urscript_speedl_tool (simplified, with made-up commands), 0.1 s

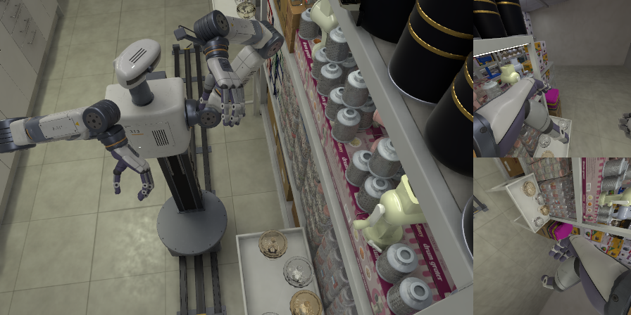R -336 856 470, -29 69 -66, 92 40 1, 46, tips 15 17 124, 21 77 125, 4 77 125, -12 78 122, -27 80 109. L -89 691 602, -26 79 -55, -62 29 72, 96, tips 15 12 123, 21 -106 124, 4 -106 125, -13 -107 122, -28 -104 102. Base. Camera 1085, -4 83 56, 100 5 0

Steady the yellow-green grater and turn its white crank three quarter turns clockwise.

right: speedl(in_tool([-0.019, 0.087, 0.036, -0.34, -0.87, -0.83]), a=5)
right: rq_move(134)
right: set_thumb([0.000, 0.000, 0.000])
right: set_index([0.000, 0.000, 0.000])
right: set_middle([0.000, 0.000, 0.000])
right: set_ring([0.000, 0.000, 0.000])
right: set_little([0.000, 0.000, 0.000])
left: speedl(in_tool([0.044, -0.010, 0.056, 0.42, 0.39, -0.36]), a=5)
left: rq_move(0)
left: set_thumb([0.000, 0.000, 0.000])
left: set_index([0.000, 0.000, 0.000])
left: set_middle([0.000, 0.000, 0.000])
left: set_ring([0.000, 0.000, 0.000])
left: set_little([0.000, 0.000, 0.000])
set_base([0.000, 0.000, 0.00])
